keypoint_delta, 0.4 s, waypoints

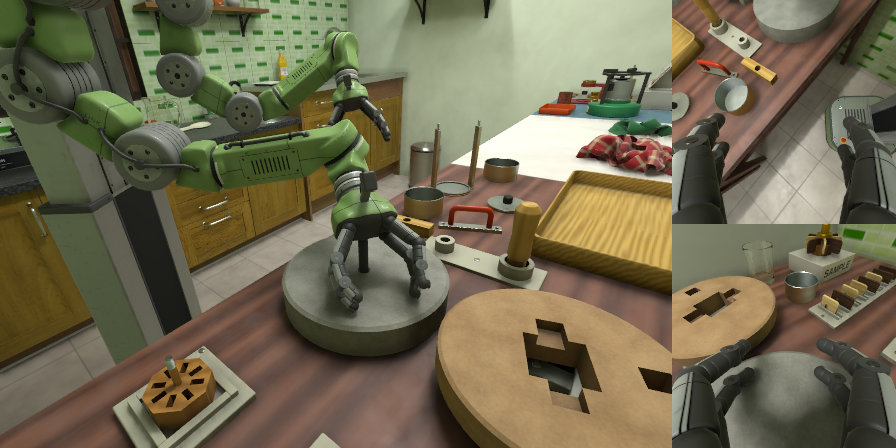R 52 283 357, 20 55 -81, -97 1 -24, 73, tips 18 -45 147, 18 44 147, -18 44 147, -18 -44 147. L 46 206 869, 12 83 -54, -99 16 2, 126, tips 18 74 147, 18 -74 147, -18 -74 147, -18 74 147. Base. Camera 366, -2 45 89, 100 5 0

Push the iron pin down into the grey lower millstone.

R509469492541488500458484480t500479500i500522500m500522500r500478500 L503501498499499501499500500 B500500500
